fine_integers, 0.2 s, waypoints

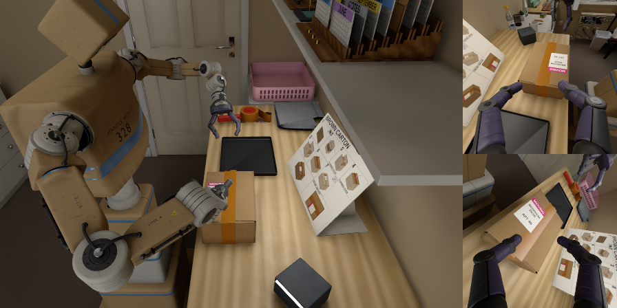R 385 -142 220, 5 78 -62, 63 45 63, 60, tips 0 -39 146, 0 38 146. L 400 172 244, 20 -81 -55, -97 -24 1, 60, tips 0 39 146, 0 -38 146. Base. Camera 441 -808 872, -2 80 -60, 100 1 -2
38536,-14246,21988,-9140,-24627,-12192,6002,0,-3904,14589,0,3758,14628,40011,17248,24364,18405,-14413,9923,6022,0,3898,14566,0,-3784,14637,0,0,0

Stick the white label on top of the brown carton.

39405,-16948,23772,-12065,-22099,-12184,5970,0,-3878,14582,0,3791,14631,41188,22062,27353,18720,-13811,10495,6106,0,3914,14555,0,-3816,14640,4,70,3
